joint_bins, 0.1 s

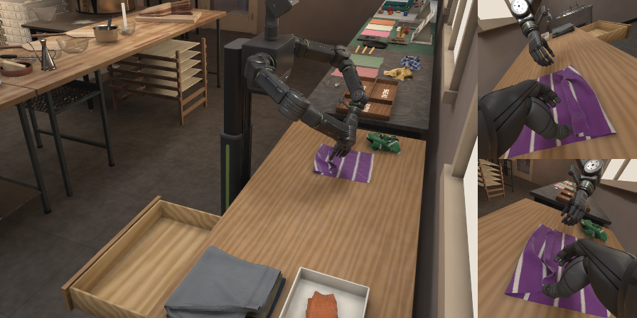R joints 80 45 -114 87 133 -49 -59, 434 -145 913, -37 4 -93, 14 99 -2, 44, tips 13 11 105, 18 67 105, 4 68 105, -11 68 102, -23 70 91. L joints 73 45 -106 96 117 -40 -36, 418 90 913, -36 -9 -93, -29 96 2, 44, tips 13 -11 104, 17 -68 105, 3 -67 105, -10 -68 102, -23 -70 92. Torso joints 824. Base. Camera 713 -1844 1836, -35 80 -49, 91 41 1

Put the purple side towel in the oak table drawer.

134 135 123 142 117 142 142 140 128 128 128 128 128 128 128 128 128 128 128 128 128 128 128 139 131 116 142 101 140 161 140 128 128 128 128 128 128 128 128 128 128 128 128 128 128 128 128 128 128 128
